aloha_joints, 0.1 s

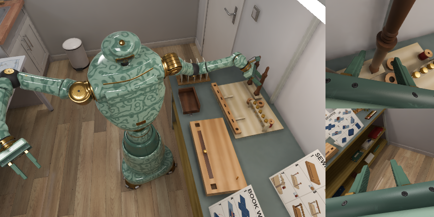R joints 64 126 -58 115 -43 49 -64, 364 -494 393, 77 36 -53, 42 -91 0, 46. L joints -24 36 77 90 -147 72 -35, 188 808 161, 57 56 -60, 70 -71 0, 60. Torso joints 376. Base. Camera 878 -128 1173, -58 22 -79, 40 92 -4
[-0.420, 0.627, 1.339, 1.571, -2.569, 1.257, -0.603, 0.54, 1.112, 2.203, -1.004, 2.001, -0.744, 0.860, -1.118, 0.42, 0.376, 0.000, 0.000, 0.000]

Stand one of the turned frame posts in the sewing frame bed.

[-0.378, 0.652, 1.301, 1.497, -2.565, 1.210, -0.615, 0.54, 1.113, 2.204, -1.005, 2.001, -0.744, 0.860, -1.118, 0.42, 0.376, 0.000, 0.000, 0.000]
